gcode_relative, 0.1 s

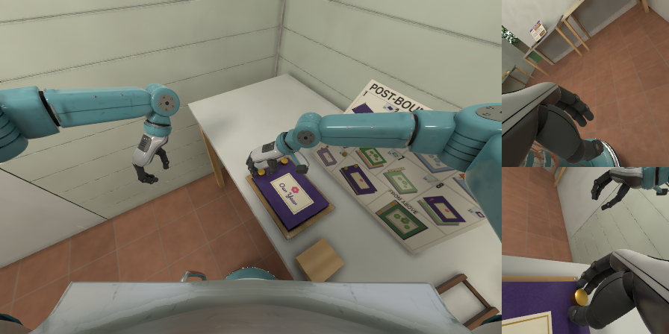R 460 -37 885, 1 -1 -100, 22 98 -1, 29, tips 15 24 124, 24 68 125, 7 69 125. L 431 287 927, 0 0 -100, 86 -52 0, 33, tips 15 -23 124, 24 -70 125, 7 -71 126. Base. Head 0 54. Camera 138 0 1361, 58 0 -81, 0 -100 0

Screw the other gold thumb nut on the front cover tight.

T1 G91 G1 X0.5 Y0.4 Z0.2 A-0.1 B-0.1 C7.9 S29.4
T2 G91 G1 X0.0 Y0.0 Z0.0 A0.0 B0.0 C0.0 S32.8
